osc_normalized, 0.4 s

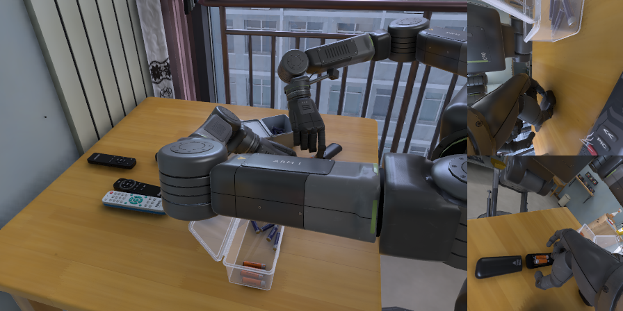R 425 -89 42, -10 6 -99, -79 61 11, 41, tips 15 9 117, 15 86 118, 6 43 74, -10 40 65, -21 38 59. L 430 6 13, -5 -65 -76, 100 -8 0, 17, tips 13 -26 124, 14 -70 125, 7 -45 62, -10 -43 55, -22 -42 51. Base. Camera 54 589 573, 56 -59 -58, -75 -66 -5

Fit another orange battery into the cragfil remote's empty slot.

[0.006, 0.026, 0.014, 0.035, 0.028, -0.433, 0.15, 0.000, 0.000, 0.000, 0.000, 0.000, 0.000, 0.000, 0.000, 0.000, 0.000, 0.000, 0.000, 0.000, 0.000, 0.000, 0.000, 0.000, 0.000, 0.000, 0.000, 0.000, 0.96, 0.000, 0.000, 0.000, 0.000, 0.000, 0.000, 0.000, 0.000, 0.000, 0.000, 0.000, 0.000, 0.000, 0.000, 0.000, 0.000, 0.000, 0.000]
